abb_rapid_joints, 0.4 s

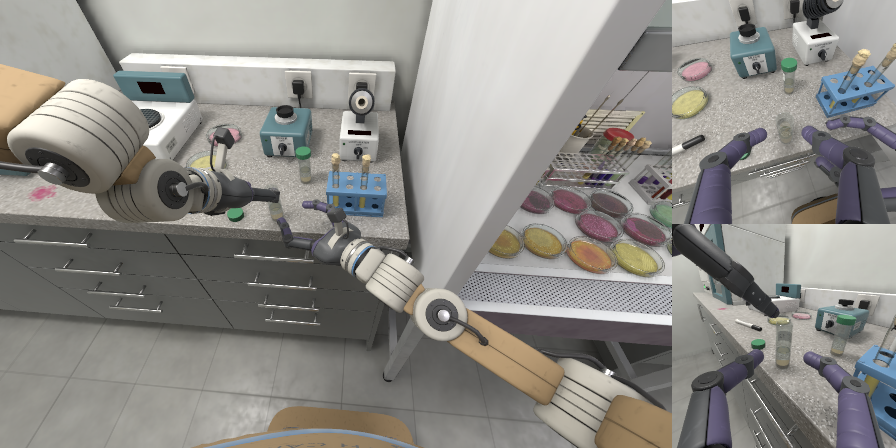R joints 28 8 -61 93 3 -20 117, 465 115 72, 64 76 -12, 77 -64 0, 46, tips 0 -32 146, 0 31 147. L joints 114 34 -117 130 -56 -43 -106, 478 184 122, 74 -18 -64, -24 -97 0, 40, tips 0 29 146, 0 -28 146. Torso joints 526. Camera 97 8 482, 65 5 -76, 8 -100 0
T_ROB_R: MoveAbsJ [28.5,7.5,-60.7,93.1,3.4,-20.2,116.6], vmax, fine, tool0;
T_ROB_R: g_MoveTo 45.8;
T_ROB_R: Set_thumb [0.0,-31.7,146.2];
T_ROB_R: Set_index [0.0,30.7,146.9];
T_ROB_L: MoveAbsJ [113.6,34.3,-117.0,129.6,-55.9,-43.0,-106.0], vmax, fine, tool0;
T_ROB_L: g_MoveTo 39.6;
T_ROB_L: Set_thumb [0.0,28.7,145.6];
T_ROB_L: Set_index [0.0,-27.5,145.9];
Set_torso [525.9];

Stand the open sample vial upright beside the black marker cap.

T_ROB_R: MoveAbsJ [28.4,7.5,-60.8,93.1,3.4,-20.1,116.5], vmax, fine, tool0;
T_ROB_R: g_MoveTo 46.2;
T_ROB_R: Set_thumb [0.0,-32.6,146.3];
T_ROB_R: Set_index [0.0,31.7,146.8];
T_ROB_L: MoveAbsJ [107.0,33.8,-118.8,121.5,-45.3,-45.4,-118.5], vmax, fine, tool0;
T_ROB_L: g_MoveTo 40.5;
T_ROB_L: Set_thumb [0.0,28.7,146.6];
T_ROB_L: Set_index [0.0,-28.5,146.9];
